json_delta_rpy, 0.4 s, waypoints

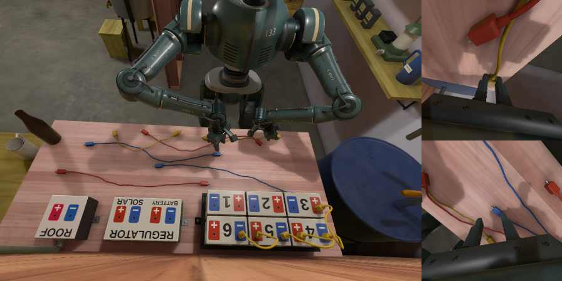R 356 -74 79, 9 14 -99, 83 -56 0, 39. L 264 216 32, -4 62 -78, -100 -5 1, 17. Base. Camera 767 -153 836, -49 4 -87, -2 100 6

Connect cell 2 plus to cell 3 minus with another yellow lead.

{"right": {"position": {"x": -14.7, "y": 16.2, "z": 0.2}, "rotation": {"roll": 0.0, "pitch": 0.0, "yaw": 7.2}}, "left": {"position": {"x": 12.6, "y": -17.7, "z": 47.9}, "rotation": {"roll": -16.6, "pitch": 1.0, "yaw": 1.2}, "grip": 0.00}}
